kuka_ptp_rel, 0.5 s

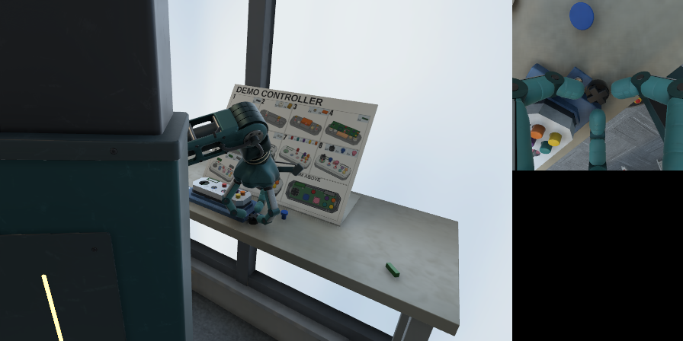R joints 78 -15 121 29 -78 133, 184 -240 13, 0 0 -100, -86 50 0, 33, tips 0 -25 136, 21 12 137, -22 12 136. Torso joints 660. Base. Camera -400 -141 376, 91 -15 -38, -14 -99 6

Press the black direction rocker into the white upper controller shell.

PTP_REL {A1 0.01, A2 -0.02, A3 -0.20, A4 0.02, A5 0.19, A6 -0.12}
GRIP(22.4)
SET_thumb({thumb_x 0.0, thumb_y 5.9, thumb_z 0.0})
SET_index({index_x -4.0, index_y -3.2, index_z 0.1})
SET_middle({middle_x 4.2, middle_y -1.9, middle_z 0.1})
